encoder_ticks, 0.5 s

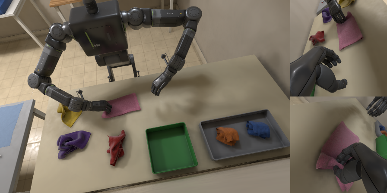R joints 48 44 -70 101 92 -59 -57, 363 -95 17, -1 6 -100, -17 98 6, 5, tips 18 42 120, 21 62 124, 4 63 124, -13 61 122, -27 63 110. L joints 50 83 -65 118 106 -50 -47, 341 292 117, 0 0 -100, -35 94 0, 46, tips 15 -16 124, 21 -77 125, 4 -78 125, -12 -78 122, -28 -80 110. Torso joints 325. Base. Camera 835 204 910, -50 -1 -87, 15 98 -10
2597,2550,1257,3201,3096,1377,1394,5,18,42,120,21,62,124,4,63,124,-13,61,122,-27,63,110,2621,2997,1312,3389,3250,1479,1514,46,15,-16,124,21,-77,125,4,-78,125,-12,-78,122,-28,-80,110,325,0,0,2048

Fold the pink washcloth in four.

2596,2540,1254,3196,3093,1378,1400,0,19,62,112,20,47,119,5,56,122,-13,59,122,-27,60,110,2621,2997,1312,3389,3251,1478,1514,46,15,-16,124,21,-78,125,4,-77,125,-12,-78,122,-28,-80,110,325,0,0,2048
